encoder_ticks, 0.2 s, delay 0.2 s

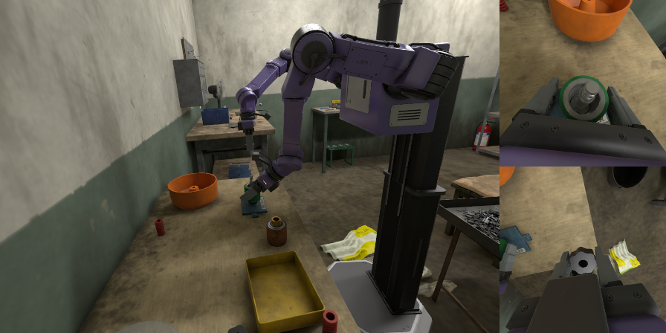R joints 116 32 47 96 92 72 -151, 521 -168 964, 0 0 -100, 1 -100 0, 42. L joints 111 3 21 110 -9 51 138, 530 78 854, 70 -25 -67, -34 -94 0, 78. Torso joints 812. Camera 494 865 1246, 3 -94 -34, -100 -1 -7
3372,2412,2583,3146,3094,2872,334,42,3309,2084,2287,3299,1947,2630,3616,78,812

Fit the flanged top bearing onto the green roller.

3374,2413,2583,3148,3094,2872,335,32,3437,2106,2295,3412,1989,2616,3610,82,811
